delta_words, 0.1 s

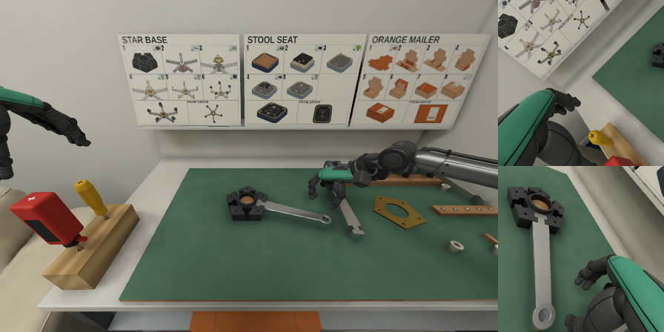R 224 360 365, -1 100 -1, -61 0 79, 44, tips 15 17 125, 24 76 126, 6 76 126, -10 40 66, -22 39 59. L -363 145 264, 1 100 0, -20 0 -98, 96, tips 15 12 123, 21 -106 124, 4 -106 125, -13 -107 122, -28 -104 102. Base. Head 0 20. Camera 430, 0 54 84, 100 0 0

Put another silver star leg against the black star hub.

R right 16 down 1 away 3 ccw 9t500500500i500500500m500500500r500500500l500500500 L right 0 B500500500
